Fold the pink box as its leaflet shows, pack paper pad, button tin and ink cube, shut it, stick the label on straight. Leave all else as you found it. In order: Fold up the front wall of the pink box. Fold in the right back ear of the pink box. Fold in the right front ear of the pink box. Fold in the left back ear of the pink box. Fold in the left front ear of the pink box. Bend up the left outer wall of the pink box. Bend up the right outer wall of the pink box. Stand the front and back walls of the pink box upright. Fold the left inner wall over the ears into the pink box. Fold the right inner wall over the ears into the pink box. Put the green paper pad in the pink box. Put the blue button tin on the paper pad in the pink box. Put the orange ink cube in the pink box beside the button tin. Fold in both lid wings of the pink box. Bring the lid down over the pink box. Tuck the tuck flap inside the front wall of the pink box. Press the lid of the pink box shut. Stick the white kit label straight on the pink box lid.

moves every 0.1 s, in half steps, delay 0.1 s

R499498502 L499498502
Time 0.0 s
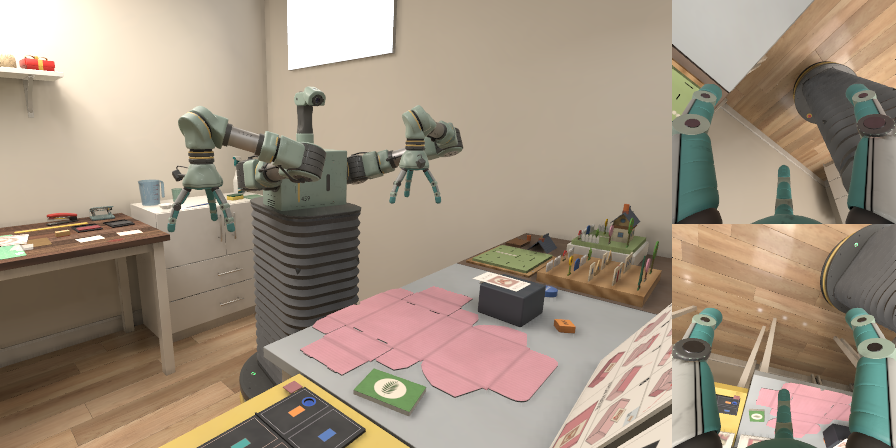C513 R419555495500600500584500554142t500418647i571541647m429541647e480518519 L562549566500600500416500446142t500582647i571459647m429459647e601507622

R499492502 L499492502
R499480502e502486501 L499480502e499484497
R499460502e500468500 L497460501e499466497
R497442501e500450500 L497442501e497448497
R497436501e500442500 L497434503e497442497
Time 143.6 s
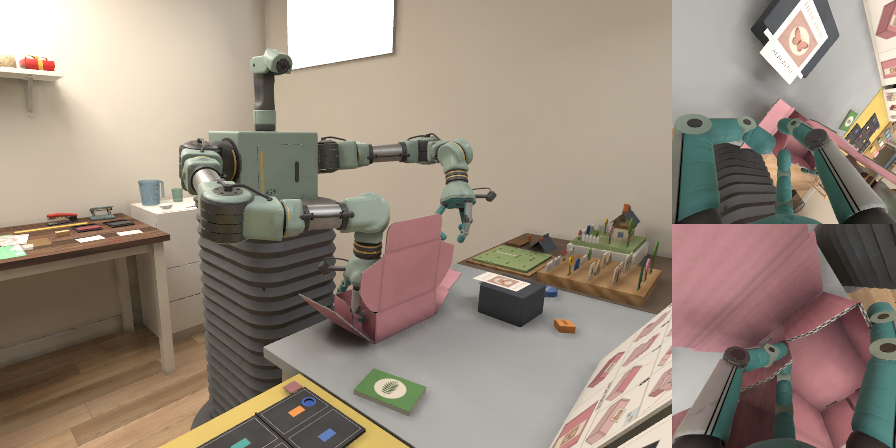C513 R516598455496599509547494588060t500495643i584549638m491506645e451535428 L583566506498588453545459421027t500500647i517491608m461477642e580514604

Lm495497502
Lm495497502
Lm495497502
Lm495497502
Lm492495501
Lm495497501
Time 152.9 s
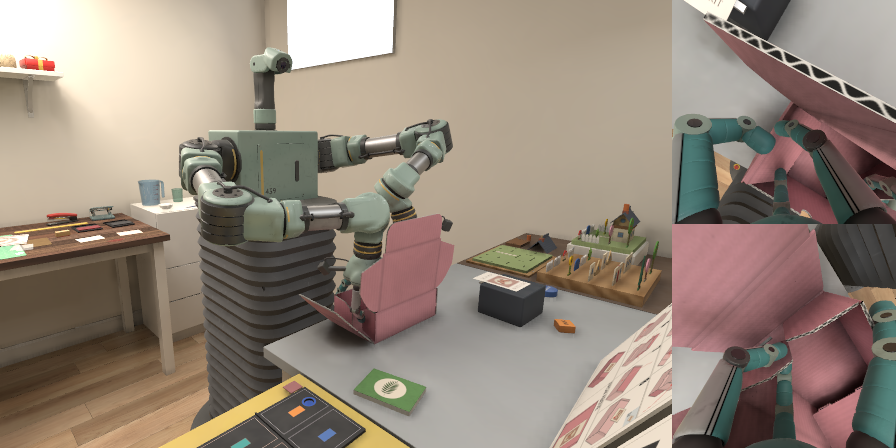C513 R516598454496600509547494588060t500496643i586549638m491506645e451536429 L556586482534594493521485403056t500496645i517491608m429453644e569503541

L496500501499500502500m502502502
R499502497
L497500501
hold
L498502499500500500500
L496512499505502493500
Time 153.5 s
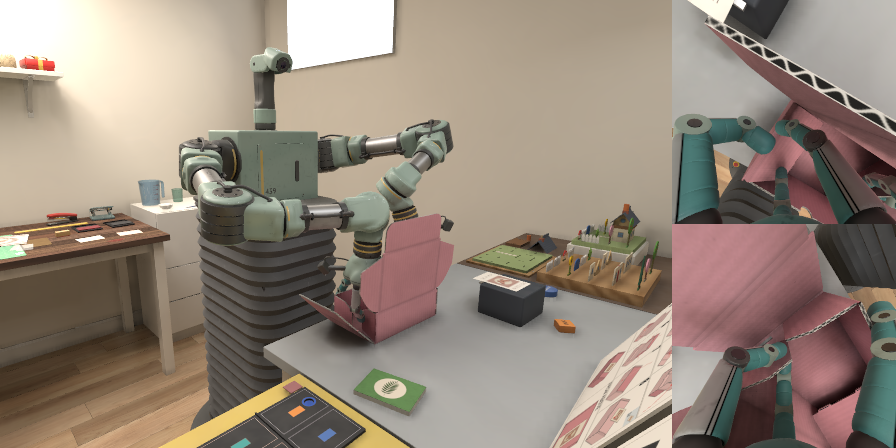C513 R516598454496600508548495588060t500495643i585549638m490506645e451536429 L555586482532594493522485404055t500497645i517491608m429454646e570503542

L494520498507504486500
L492526499507508473500
L491526501505512466500m502502501
L490526503504510472500m503503502
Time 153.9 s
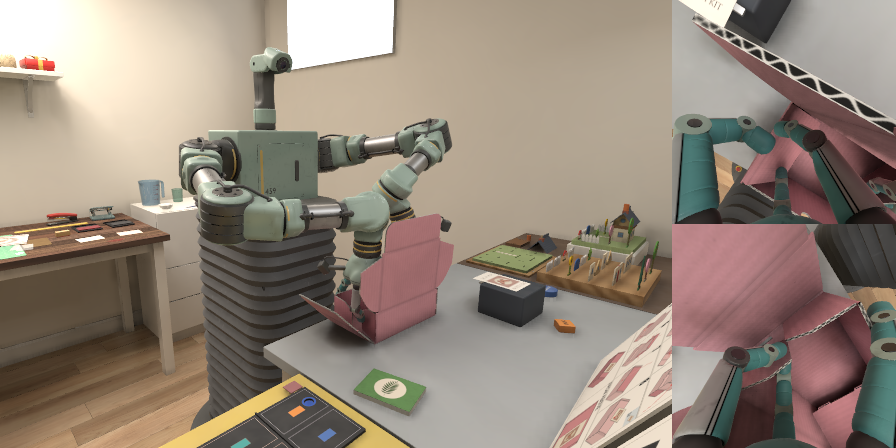C513 R516598454496600508548495588060t500495643i585549638m490506646e451536429 L555586482538592494519486403056t500495644i517491608m429454645e567502538

L492524506501508484500m503504502
hold
Lm504504502
Lm504504503
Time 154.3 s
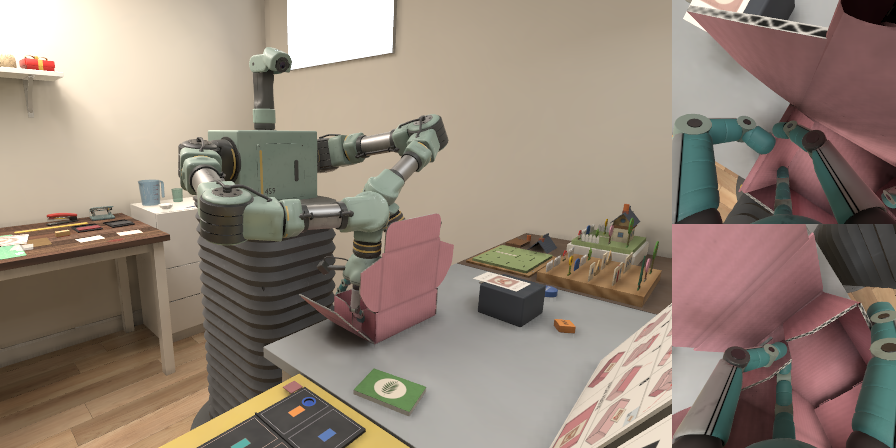C513 R516598454496600508548495588060t500495643i585549638m490506646e451536429 L555587481550586493513484402057t500493643i517491608m428457646e563500532

hold
hold
L495516507501498498500
L495508507498494495500
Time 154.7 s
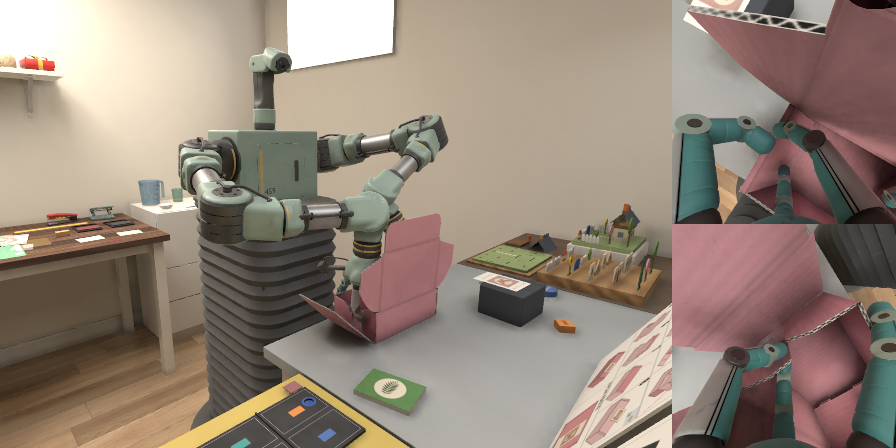C513 R516598454496600508548495588060t500495643i585549638m490506646e451536429 L555587481550586493513484402056t500493643i517491608m429459647e563500532

L495500507497492490500
L494494504495490490500
L497494503
Lt500503502
